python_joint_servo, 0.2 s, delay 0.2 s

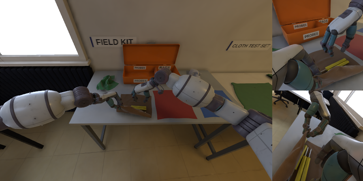R joints 74 40 -60 105 79 -64 -24, 653 -31 891, -2 2 -100, 23 97 2, 42, tips 21 27 153, 30 89 155, 6 89 155. L joints 79 64 -79 121 60 -36 55, 592 116 889, -16 -47 -87, -95 31 1, 0, tips 22 -53 152, 29 -71 155, 6 -68 153. Torso joints 481. Base. Head 0 45. Camera 197 0 1446, 71 0 -71, 0 -100 0
right.servo_j([1.293, 0.694, -1.053, 1.825, 1.370, -1.121, -0.421])
right.gripper.move(0.042)
right.move_thumb(0.021, 0.027, 0.153)
right.move_index(0.030, 0.089, 0.155)
right.move_middle(0.006, 0.089, 0.155)
left.servo_j([1.380, 1.111, -1.384, 2.116, 1.039, -0.620, 0.953])
left.gripper.move(0.000)
left.move_thumb(0.022, -0.053, 0.152)
left.move_index(0.029, -0.071, 0.155)
left.move_middle(0.006, -0.068, 0.153)
torso.move(0.481)
base.move(0.000, 0.000, 0.000)
head.move(0.001, 0.786)

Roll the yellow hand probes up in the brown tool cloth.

right.servo_j([1.252, 0.753, -1.040, 1.945, 1.204, -1.069, -0.072])
right.gripper.move(0.036)
right.move_thumb(0.021, 0.031, 0.152)
right.move_index(0.030, 0.085, 0.154)
right.move_middle(0.006, 0.087, 0.154)
left.servo_j([1.380, 1.111, -1.385, 2.116, 1.038, -0.620, 0.954])
left.move_thumb(0.023, -0.062, 0.148)
left.move_index(0.029, -0.062, 0.151)
left.move_middle(0.006, -0.067, 0.153)
